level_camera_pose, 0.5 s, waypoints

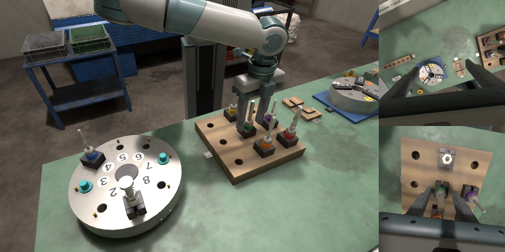R 170 436 488, 0 100 1, 91 0 41, 60. L 551 167 513, 0 100 0, -98 0 -19, 128. Camera 481, -2 67 74, 100 3 0
R543609372500600501591500541060 L638542378500600500402500481128

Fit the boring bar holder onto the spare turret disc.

R542613372500600500592500540060
